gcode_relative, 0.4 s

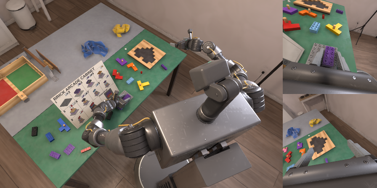R 744 -320 284, 81 12 -57, 14 -99 0, 110. L 559 160 34, 41 -74 -54, -87 -49 0, 41. Base. Camera -110 324 1297, 45 -20 -87, -35 -94 3

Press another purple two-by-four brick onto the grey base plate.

T2 G91 G1 X-15.7 Y25.3 Z21.7 A2.3 B1.5 C1.9 S40.6
